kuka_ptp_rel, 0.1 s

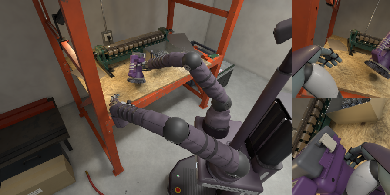R joints -31 42 -72 98 41 0 93, 669 -558 185, 95 -11 -28, -25 -82 -52, 83, tips 6 -7 141, 20 89 141, 4 93 141, -12 97 136, -28 92 121. L joints -10 49 11 74 60 34 -43, 669 -164 150, -23 -80 -55, -91 38 -18, 114, tips 15 24 137, 21 -110 140, 4 -109 140, -13 -110 136, -28 -111 118. Torso joints 528. Camera 392 591 922, 13 -72 -68, -99 -17 -1

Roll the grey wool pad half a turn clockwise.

R: PTP_REL {A1 0.57, A2 2.19, A3 -0.84, A4 0.27, A5 0.14, A6 -2.70, A7 -0.62}
R: GRIP(68.7)
R: SET_little({little_x -0.4, little_y -1.0, little_z 0.6})
